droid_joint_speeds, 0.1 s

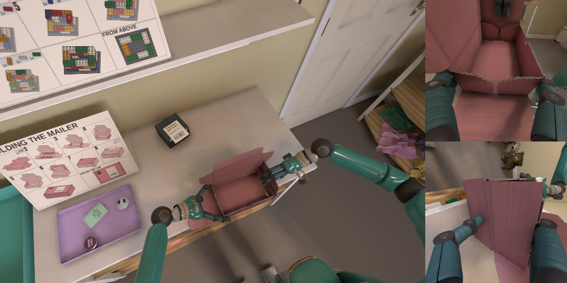R joints 43 52 -35 98 102 -62 -57, 460 -105 75, 3 78 -62, 3 62 78, 40, tips 0 -31 144, 12 27 145, -12 27 145. L joints 42 46 -37 82 118 -62 9, 473 99 41, -2 -90 -44, -100 2 0, 126, tips 0 78 144, 12 -78 145, -12 -76 146. Torso joints 473. Base. Camera 285 199 891, 45 -19 -87, -41 -91 -1

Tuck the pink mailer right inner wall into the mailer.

[0.71, -0.07, -0.60, 0.14, -0.83, -0.50, 1.05, 0.84, 0.000, 0.000, 0.000, 0.000, 0.000, 0.000, 0.000, 0.000, 0.000, 0.01, 0.00, 0.00, -0.01, 0.00, 0.00, 0.00, 0.00, 0.000, 0.000, 0.000, 0.000, 0.000, 0.000, 0.000, 0.000, 0.000, 0.000, 0.000, 0.000, 0.00]
